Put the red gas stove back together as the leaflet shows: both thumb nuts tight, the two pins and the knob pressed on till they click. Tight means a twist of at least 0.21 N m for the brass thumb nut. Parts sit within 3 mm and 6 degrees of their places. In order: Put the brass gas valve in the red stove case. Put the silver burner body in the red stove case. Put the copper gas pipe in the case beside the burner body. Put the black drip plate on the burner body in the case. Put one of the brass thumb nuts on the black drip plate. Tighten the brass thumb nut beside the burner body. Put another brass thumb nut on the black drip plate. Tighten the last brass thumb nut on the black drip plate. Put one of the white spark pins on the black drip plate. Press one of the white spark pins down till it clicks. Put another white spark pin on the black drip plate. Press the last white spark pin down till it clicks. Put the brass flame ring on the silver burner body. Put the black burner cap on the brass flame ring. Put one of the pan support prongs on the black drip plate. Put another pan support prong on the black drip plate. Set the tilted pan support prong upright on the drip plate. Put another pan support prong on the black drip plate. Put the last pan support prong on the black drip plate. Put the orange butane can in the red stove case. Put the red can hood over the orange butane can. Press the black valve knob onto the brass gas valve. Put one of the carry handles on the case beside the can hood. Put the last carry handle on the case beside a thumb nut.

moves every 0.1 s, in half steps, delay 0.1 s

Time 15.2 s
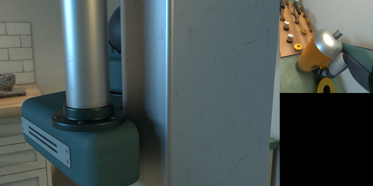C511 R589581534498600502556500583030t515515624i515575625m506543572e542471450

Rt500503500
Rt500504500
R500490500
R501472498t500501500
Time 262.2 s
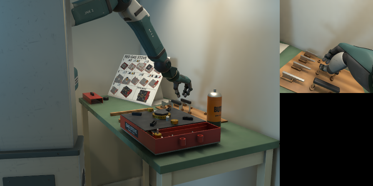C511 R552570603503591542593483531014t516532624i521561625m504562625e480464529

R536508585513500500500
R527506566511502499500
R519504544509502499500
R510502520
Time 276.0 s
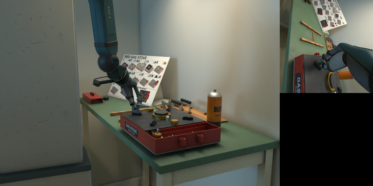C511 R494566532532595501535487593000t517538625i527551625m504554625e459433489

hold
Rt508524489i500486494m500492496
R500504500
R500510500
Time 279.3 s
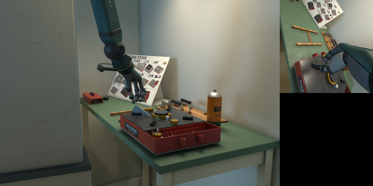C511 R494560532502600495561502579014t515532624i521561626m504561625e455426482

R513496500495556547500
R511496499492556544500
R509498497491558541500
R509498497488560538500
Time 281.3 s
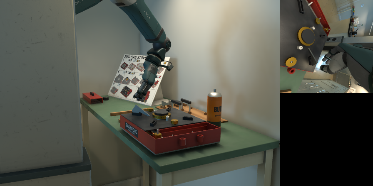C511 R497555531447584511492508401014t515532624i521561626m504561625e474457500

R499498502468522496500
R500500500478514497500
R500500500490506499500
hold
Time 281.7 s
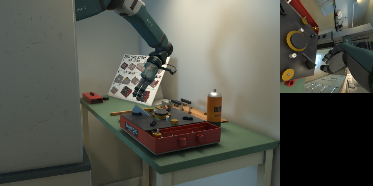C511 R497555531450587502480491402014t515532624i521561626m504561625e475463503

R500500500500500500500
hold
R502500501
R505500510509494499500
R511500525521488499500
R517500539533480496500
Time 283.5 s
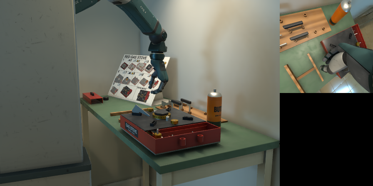C511 R515555571456580541561560448014t515532624i521561626m504561625e469453502

R528500557529462469500
R528500557528462467500
R525500559526464466500
R525500559524464464500
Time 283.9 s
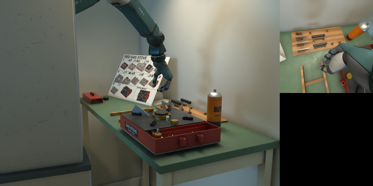C511 R521555584461580545584551482014t515532624i521561626m504561625e468455503

R525500559523464461500
R525500559521466461500
R525502559520468458500
R525508559520470456500
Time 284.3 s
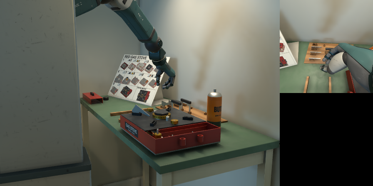C511 R526555596470582548595529509014t515532624i521561626m504561625e468458505

R524520556518474457500
R519548546514480464500
R512574533511486474500
R507570517507492485500
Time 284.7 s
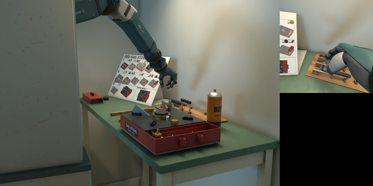C511 R531560608485583554595498531014t515532624i521561626m504561625e470469509

R503554505
R501528498
R501510498
hold
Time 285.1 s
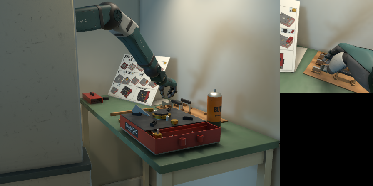C511 R532572610488582555594490534014t515532624i521561626m504561625e471479512

R500502500500500500500
R499504502
R496516511
R491530520501500503500
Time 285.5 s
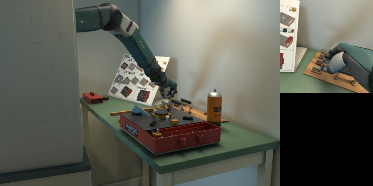C511 R532573611488582556594491534014t515532624i521561626m504561625e471482512

R490538524501500503500
R491538522502498501500
R492532518
R493526517
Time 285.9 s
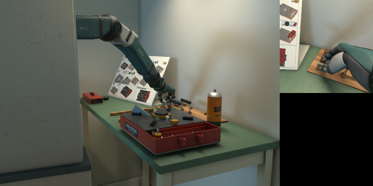C511 R530580615487582556593492535014t515532624i521561626m504561625e471489514

R496516511
R499506504500500500500
hold
hold
Rt500505500i500494500m500495500
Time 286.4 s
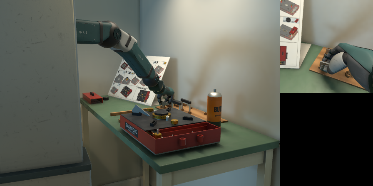C511 R529583617486581556593492535014t515532624i521561626m504561625e470495515

hold
Rt500505500i500493500m500495500
Rt500505500i500493500m500495500
Rt500505500m500495500
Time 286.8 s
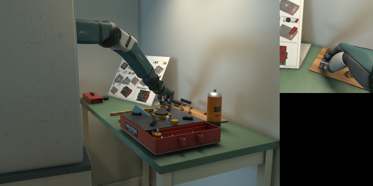C511 R529583617486581556593492535003t515537625i521554626m504555626e470495515

Rt500503499i500497498m500499499
Rt501508497i499494497m500499498
Rt502513494i499492496m501497497
Rt502513495i499491497
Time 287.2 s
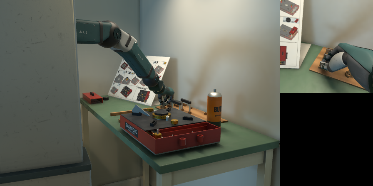C511 R529583617486582556593492535001t515538624i521553625m504554625e470495515

Rt502513496m500496499
hold
hold
hold
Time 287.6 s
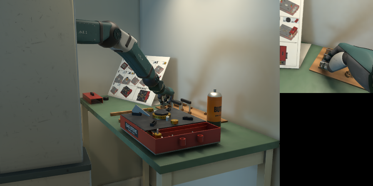C511 R529583617486581556593492535000t515538624i521553626m504554625e470495515

Rt502519493i499486494m501494497
Rt503522491i499484493m501493496
Rt503523490i499483493m501492496
R500496500
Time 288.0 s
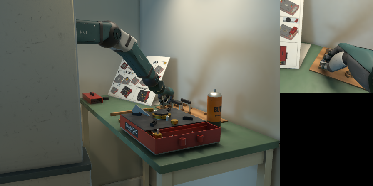C511 R529583617486582556593492535000t515538624i526552626m504554625e470495515

R500482500
R499464497
R492448485
R483448467
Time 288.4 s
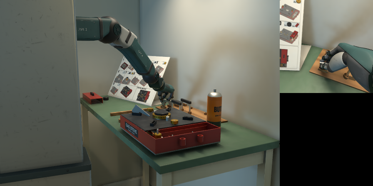C511 R529577616486581556593491535000t514538624i527549625m505555625e470487514

R471460440500502500500t505525490m500491496
R459472418
R455478406500504500500
R454480403499504502500t507525490i492486493m500490495
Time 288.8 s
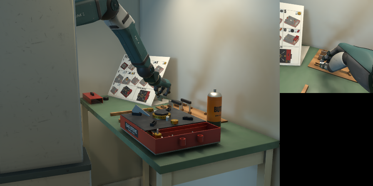C511 R522569599488581557594491533000t514538624i527549625m504555626e468466509

R453480405499504502500
R452480407499504502500
R454480409499504502500
R458482415499504502500
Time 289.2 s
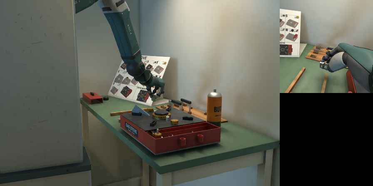C511 R512565579489581558595491530000t514538625i525550625m503554625e465450502

R466486430500504500500
R476490452t508525489i494484492
R486496477
hold
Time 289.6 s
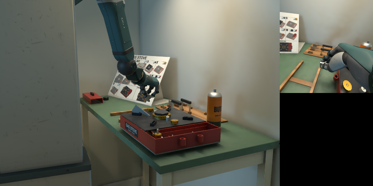C511 R507562567490580559596491528000t514538624i522551626m503554625e464444498

R500502500499500502500t508525489i497485492
R500500500
R499500497i496483492
R496500480500502500500i492482491
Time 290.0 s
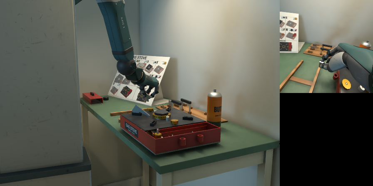C511 R507562567490581558596492528000t518537625i527550625m503553625e464444498

R496500461502504501500
R496498455502506501500i496482491
R496500459502506501500t504525489i498483492m501494497
R499500477
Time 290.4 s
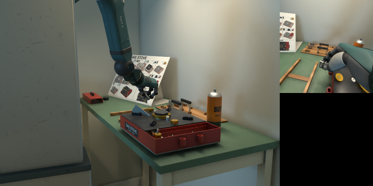C511 R506562559492580560597492524000t518538624i523552626m504551624e464442495

hold
Rt503525489i496482491
hold
B501500500
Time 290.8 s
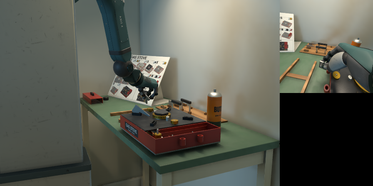C511 R506562558493580560597492523000t517538624i520552626m504552624e465442495

Rt503525489i499483493 B507500496
B517500490
B530500483
B541499478
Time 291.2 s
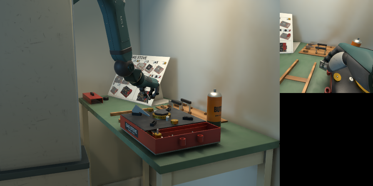C511 R508562561494580560598492520000t518539624i519553626m504551624e465442500

B550499472
R502500501t501524489m501495497 B557499469
B562498465
B564498462
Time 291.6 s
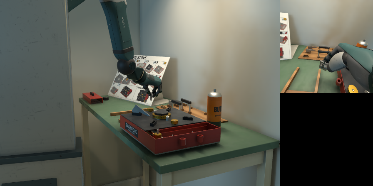C511 R515562576500580560599491511000t517539624i519553626m504552624e465442520

B562498464
R501500498 B558498466
R501500496500500500500 B553499469
R501500498t500523490i500482492m500495498 B545499474
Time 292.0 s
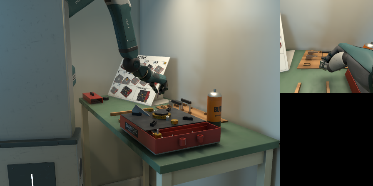C511 R523562591507580560600491500000t517539624i519553626m505552624e468442540

B534499479
R499498497 B522500487
B509500495
B501500489
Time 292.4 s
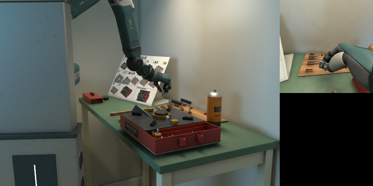C511 R526563598509580559600492496000t517539624i522552626m504553625e469442548

B499500473
B500500455
R502500501 B500500443
B500500440
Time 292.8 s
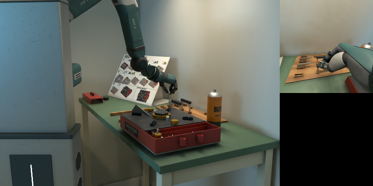C511 R538562584516580558598491485000t517539624i522552626m504553626e475442541

B500500445
B500500457
B500500475
R499500502
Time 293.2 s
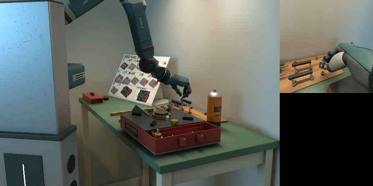C511 R548562567523580555596492472000t516539624i522552626m504553626e480441533

R497500501i497482492m500492496
hold
hold
hold
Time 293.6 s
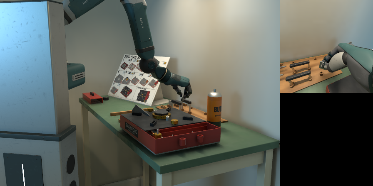C511 R548562567523580556596492472000t516539624i520553626m504553625e480442533

R490480491500502500500
R480466479501504503500
R458474455501508504500
R438490432502512507500
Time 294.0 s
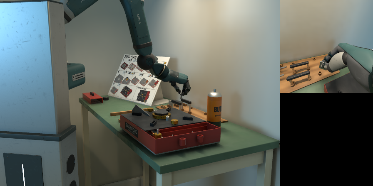C511 R544558564524580555595493470000t516539624i520553626m504553625e477438532

R432502425504516508500t500523490i500483492
R434512430502516507500
R457526452501510504500
R478536476501506503500
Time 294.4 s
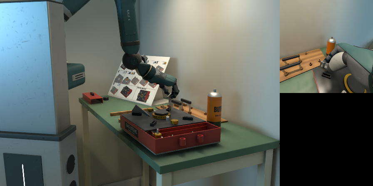C511 R530560548526580554591498459000t514539624i517553626m503553625e475434525

R492528491
R499510496499500502500
R501500498
hold
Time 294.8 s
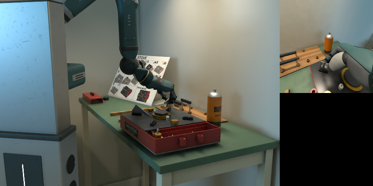C511 R529563546526580554591499458000t514539624i517553626m503553625e478436525

hold
R500506500499498496500
R498512499499498491500
R498514499
